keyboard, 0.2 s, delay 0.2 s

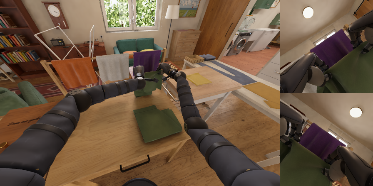R 146 375 698, -35 68 64, -29 -73 62, 3, tips 12 31 124, 21 49 125, 2 49 126, -13 49 123, -28 88 110. L 9 373 660, -1 68 73, 4 73 -68, 2, tips 18 -34 124, 22 -52 126, 5 -50 125, -12 -47 122, -28 -49 109. Base. Head 0 41. Camera 1437, 0 66 75, 100 0 0

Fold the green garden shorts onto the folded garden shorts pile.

R> a24 w3 q2 x3 L> a24 q2 x2 B -1 0 -1.4
